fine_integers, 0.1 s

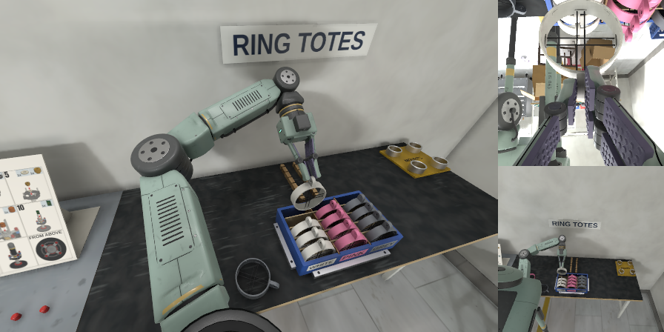R 540 -241 234, -79 -5 -62, 3 -100 5, 7. Base. Head -13 40. Camera 239 -19 546, 75 -17 -64, -22 -97 0
54042,-24083,23394,27779,94,-13499,745,0,0,0,-2262,6994

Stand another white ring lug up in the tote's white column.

54036,-24093,22845,27791,84,-13481,0,0,-20,0,-2262,6994
